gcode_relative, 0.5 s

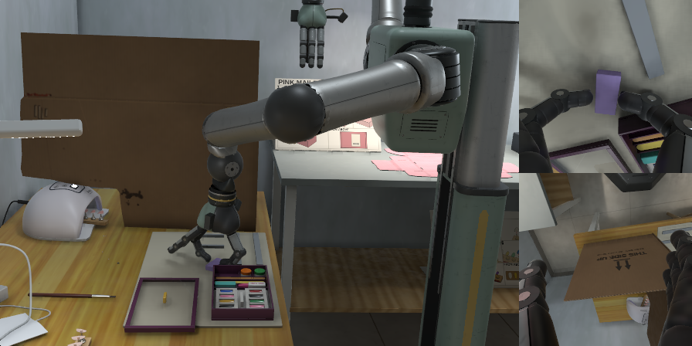R 279 -250 433, 0 0 -100, 0 100 0, 126, tips 0 -75 145, 23 74 147, 0 74 147, -23 74 147. L 493 197 14, 8 -4 -100, -90 43 -9, 24, tips 0 22 129, 23 -102 129, 0 -20 131, -23 -102 129. Base. Camera 385 1426 565, 1 -96 -27, -100 -2 3

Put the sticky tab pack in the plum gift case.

T2 G91 G1 X0.0 Y0.0 Z0.0 A0.0 B0.0 C0.0 S15.0
T2 M100 (thumb) 0.0 -3.1 -1.1
T2 M100 (index) 0.0 1.3 1.6
T2 M100 (middle) 0.0 5.3 -1.4
T2 M100 (ring) 0.0 1.1 0.8
